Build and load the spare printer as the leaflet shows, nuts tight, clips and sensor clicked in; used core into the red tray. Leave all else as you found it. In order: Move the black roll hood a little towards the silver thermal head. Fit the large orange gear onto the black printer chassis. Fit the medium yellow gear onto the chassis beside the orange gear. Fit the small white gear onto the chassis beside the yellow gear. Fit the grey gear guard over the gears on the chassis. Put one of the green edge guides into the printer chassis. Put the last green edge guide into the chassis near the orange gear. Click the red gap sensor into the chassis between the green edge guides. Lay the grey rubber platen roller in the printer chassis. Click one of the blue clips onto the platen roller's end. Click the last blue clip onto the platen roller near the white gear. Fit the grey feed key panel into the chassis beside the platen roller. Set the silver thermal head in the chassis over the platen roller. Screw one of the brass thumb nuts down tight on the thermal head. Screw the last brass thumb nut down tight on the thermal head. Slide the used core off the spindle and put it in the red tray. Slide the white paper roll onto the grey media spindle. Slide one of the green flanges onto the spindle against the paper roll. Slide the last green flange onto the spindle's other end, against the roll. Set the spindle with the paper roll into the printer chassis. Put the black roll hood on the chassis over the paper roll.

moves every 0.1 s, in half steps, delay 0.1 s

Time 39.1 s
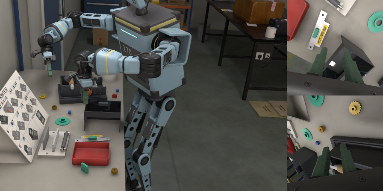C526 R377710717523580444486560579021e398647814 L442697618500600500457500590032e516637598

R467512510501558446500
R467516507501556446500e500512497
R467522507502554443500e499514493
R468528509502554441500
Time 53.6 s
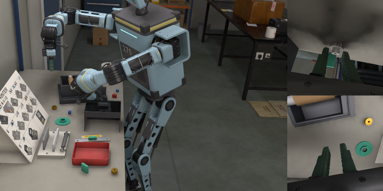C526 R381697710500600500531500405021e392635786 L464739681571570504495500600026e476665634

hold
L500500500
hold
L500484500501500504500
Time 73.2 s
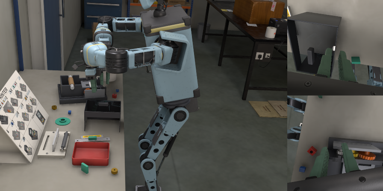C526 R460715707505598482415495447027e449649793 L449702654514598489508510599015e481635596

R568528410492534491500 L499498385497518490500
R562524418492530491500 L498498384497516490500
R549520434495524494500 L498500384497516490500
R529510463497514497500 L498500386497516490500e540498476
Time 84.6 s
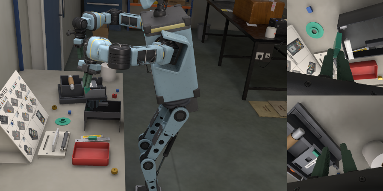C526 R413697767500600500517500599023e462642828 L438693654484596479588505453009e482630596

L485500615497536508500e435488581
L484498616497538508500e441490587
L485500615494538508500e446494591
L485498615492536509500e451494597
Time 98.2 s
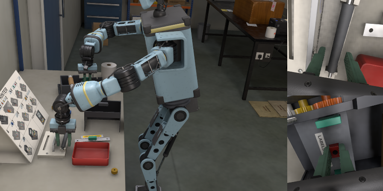C526 R430727731500600500403500474017e453658804 L423738583500600500600500506040e492650588

hold
L500502500
hold
R500496500499500498515 L501502502499500498460
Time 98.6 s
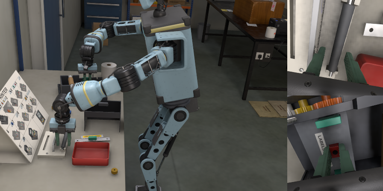C526 R430727731500600500404500474017e453658804 L423737583500600500600500506040e492650588

hold
hold
hold
hold
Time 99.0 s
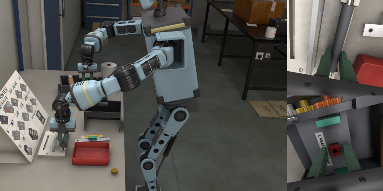C526 R430726731500600499403500474032e453658804 L423737584501600500600499506017e492650588

hold
R500496500 L499498498
R501468502 L499468498
R498438507500502500500 L498432501e518462487
R486426530500508500500 L501402507500498500500e521452485
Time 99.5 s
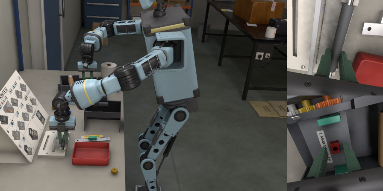C526 R430722731500600499403500474032e453657804 L422733583500600500600500506017e492649588

R476432558500516500500 L505392515500498500500e525452484
R465442580502524499500 L507396533500498500500
R460450592502528499500 L510410555500496500500
R455454596500528500500 L513438581502496499500
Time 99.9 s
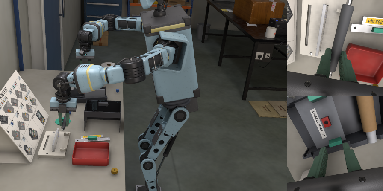C526 R424708744500600500401500488032e455649813 L424710589500600499600501508017e498639584

R455456596500528500500e527472556 L515464600502496499500
R460460586500526500500 L518484611500496497500
R467466573502520499500 L518494614500496500500e481488511
R483484541502512499500 L521502614502496499500e476490515
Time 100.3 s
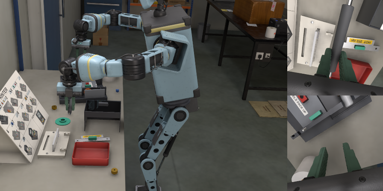C526 R415698764500600499400500508032e460643826 L427703610500600499599500511017e498635584

R495494512 L519500612502496499500e467494520
L519500612502496499500e463494524
R500504500 L519504612502496499500e458492531
L518498614501496502500e455490536
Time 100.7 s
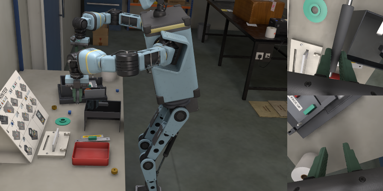C526 R414697767501600500401501511032e461643828 L431704635501600499599500514017e491634588

L521500614500496500500e450492543
L522504612502496499500e445498550
R499498498 L517498612501496502500e445494555
L519500612500496500500e444496561
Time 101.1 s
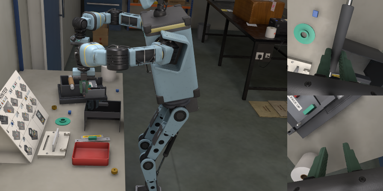C526 R413697767500600500401500511032e462642828 L435703660500600500599500517017e481632597

L519500612500496500500e445496571
L518500614e447496577
L518502614502496499500e449498583
L519502612502496499500e453502587
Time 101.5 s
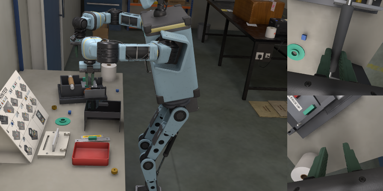C526 R413697767500600500401500511032e462642828 L440704684500600499598500520017e468631613

L519498612501496502500e459500590
L519500612501496502500e464502596
L519502612500496500500e469506600
L519506612500496500500e478508603
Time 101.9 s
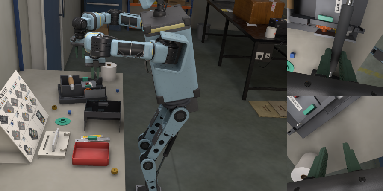C526 R413697767500600500401500511032e461643828 L444704709500600500597500523017e459631633

L519522605502496499500e484518598
L512546576503496500500
L508570540501496502500
L503574516
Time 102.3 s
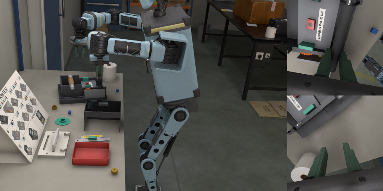C526 R413697768500600500401500511032e461642828 L447713729500600500596500526017e455638655

L500562503
L500536500
hold
hold
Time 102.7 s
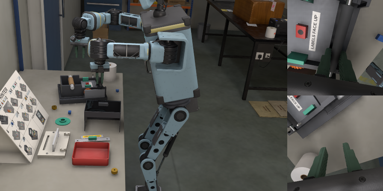C526 R413697767500600500401500511032e461642828 L447722729500600500596500527017e455643657

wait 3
L500500497
L500504497
L499510498501502502500
L500518500
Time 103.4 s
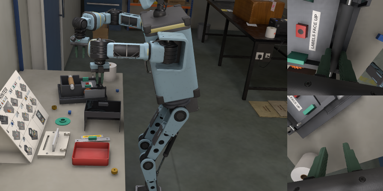C526 R413697767500600500401500511032e461642828 L447722729500600500596500527017e455643657

L500520500
L500520500e501506504
L500512500
hold
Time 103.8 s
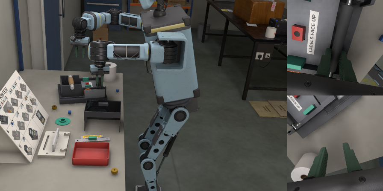C526 R413697767500600500401500511032e461642828 L447726729499600500597501526017e455645657

hold
hold
L500504500502500499515
hold
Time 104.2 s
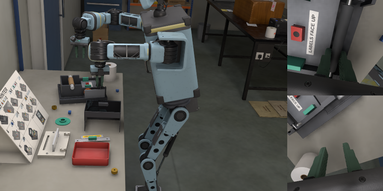C526 R413697767500600500401500511032e461642828 L447727729499600500597501526017e455645657

hold
L496504498
R504500499500504500500 L496498498
R532500488502522496500 L496474498
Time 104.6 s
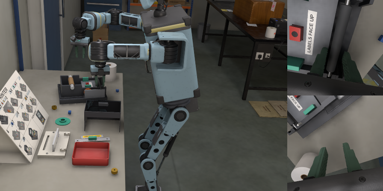C526 R413697767500600500401500511032e462642828 L448726729500600501597500526031e455645657

R564500477502544493500 L495448494
R592500466504562489500 L483440470500502500500
R607500462504572486500e504498505 L469452442499506498500
R611500461508576485500 L455474420499510498500
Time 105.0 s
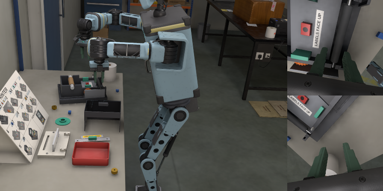C526 R426697763505600501408505539032e462643829 L446718726500600501597500525032e455641653

R611500461510576487500 L451492408500510500500e512488424
R611510461511574485500 L447502404500510500500e515492425
R608520463511572485500 L447500404500510500500e517494430
R598544467512566487500 L448500405500510500500
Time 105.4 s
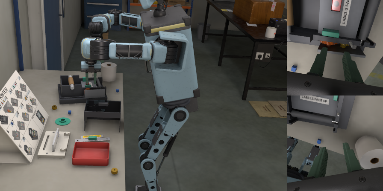C526 R450697754515599501444508582032e462643828 L435714707500600501598500518032e458637637

R585568470514558488500 L448502405500510500500
R561590477511544491500 L445506405499510498500
R540600485506530495500e499554483 L446510406497510500500
R522596492505520496500e502548487 L449524409498510501500
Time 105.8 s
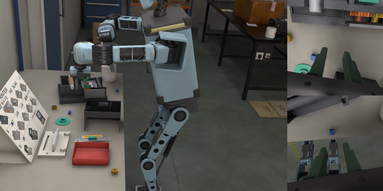C526 R468711748524597502483502599032e460652824 L424715687501600501599499510032e462638624

R512582498503512497500 L454540415500510500500
R504548499 L465554438500508500500
R502516499 L479560463500506500500e502528499
L490538482
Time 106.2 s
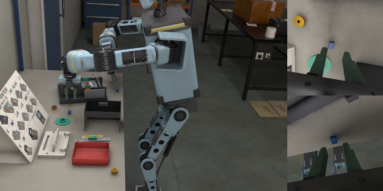C526 R471728747526596502493500600032e461661822 L414725668501600500600499503032e465645618

hold
hold
hold
hold
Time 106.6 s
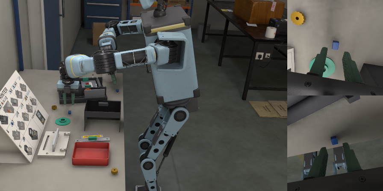C526 R471728747526596502493500600032e461660822 L413728667501600500600499502032e465645618

hold
R507524499500498500500
R514546498
R514552498500498500500
R512544498
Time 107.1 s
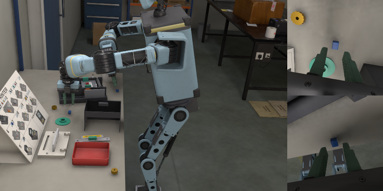C526 R473733747526596502492500600032e461663821 L413728667501600500600499502032e465645618

R510538499 L500500500
R508530501
R504516502
hold
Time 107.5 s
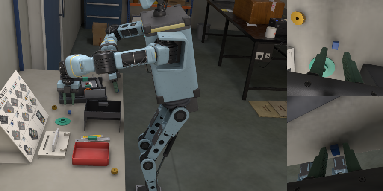C526 R475741746526596502492500600032e462668820 L413728667501600500600499502032e465645618

R500500500
hold
R500500500500500500468
hold
hold
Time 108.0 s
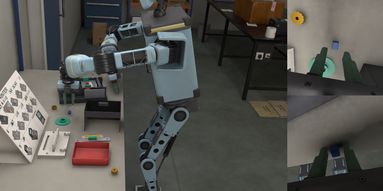C526 R475742747526596502492500600025e463669820 L413728667501600500600499502032e465645618

hold
R500496500
R497470500e493478501
R491442502500498500500
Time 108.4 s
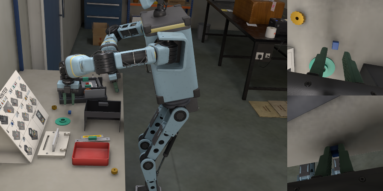C526 R475741747526596502492500600015e463668820 L413728667501600500600499502032e465645618

R468426506500494500500 L500500500
R445424510500490500500
R427426513500488500500
R421432515500488500500
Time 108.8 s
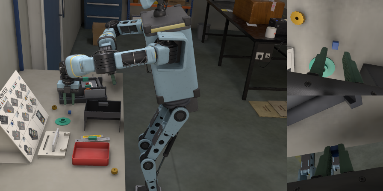C526 R469727748526597503488500599015e461659822 L413728667501600500600499502032e465645618

R416436516500488500500
R418444515500488500500
R427472513500488500500e491474489
R439504512500490500500
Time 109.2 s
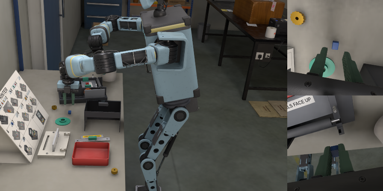C526 R451713751526597505479500598015e459651822 L413728667501600500600499502032e465645618

R462532508500494500500
R487544503
R498532501
R500512500500500503500
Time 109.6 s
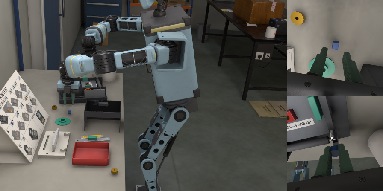C526 R442718753526596506474501597015e458652820 L413728667501600500600499502032e465645618

hold
hold
R500502500 L502524499498494501500
R500506500501500502500 L502544499498488501500
